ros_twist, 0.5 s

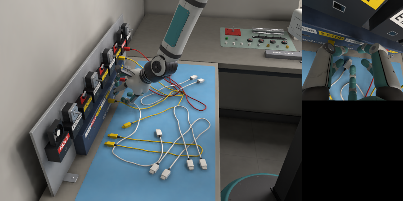R 713 -231 57, 57 -48 -67, -77 -59 -23, 49, tips 0 -32 147, 31 -10 146, 19 26 147, -19 26 147, -31 -10 147. Camera 723 708 688, -10 -80 -59, -99 14 -1

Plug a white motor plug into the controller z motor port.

twist: {linear: {x: -0.021, y: -0.011, z: -0.030}, angular: {x: 0.15, y: 0.15, z: -0.21}}
gripper: {position: 0.049}
thumb: {thumb_x: 0.000, thumb_y: 0.000, thumb_z: 0.000}
index: {index_x: 0.000, index_y: 0.000, index_z: 0.000}
middle: {middle_x: 0.000, middle_y: 0.000, middle_z: 0.000}
ring: {ring_x: 0.000, ring_y: 0.000, ring_z: 0.000}
little: {little_x: 0.000, little_y: 0.000, little_z: 0.000}
